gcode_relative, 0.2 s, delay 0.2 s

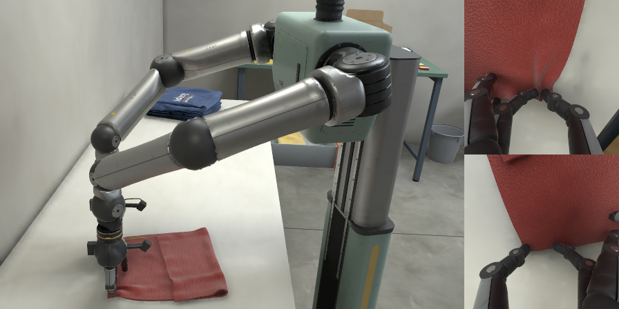R 578 -115 825, 0 0 -100, 14 99 0, 35, tips 0 -27 145, 23 102 130, 0 25 146, -23 102 130. L 583 82 819, 1 1 -100, 11 99 1, 1, tips 0 7 144, 23 -78 145, 0 -12 145, -23 -78 145. Base. Camera 548 1070 1625, -23 -88 -41, -97 23 5

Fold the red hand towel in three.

T1 G91 G1 X-0.1 Y0.2 Z-4.6 A0.0 B0.0 C0.0 S37.7
T2 G91 G1 X0.0 Y0.0 Z0.0 A0.0 B0.0 C0.0 S0.0
